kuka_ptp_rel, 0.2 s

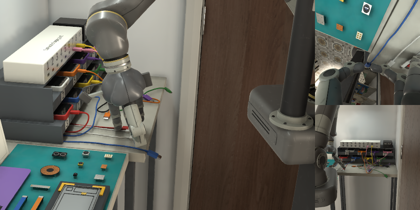R joints -60 34 29 105 -30 70 71, 83 459 882, -14 -25 -96, 99 4 -15, 14, tips 0 -20 158, 30 123 159, 0 18 160, -30 124 157. Torso joints 708. Base. Camera -944 607 1415, 90 -17 -39, -17 -99 4

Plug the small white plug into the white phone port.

PTP_REL {A1 1.10, A2 -0.68, A3 -0.06, A4 1.30, A5 0.24, A6 -0.70, A7 -0.70}
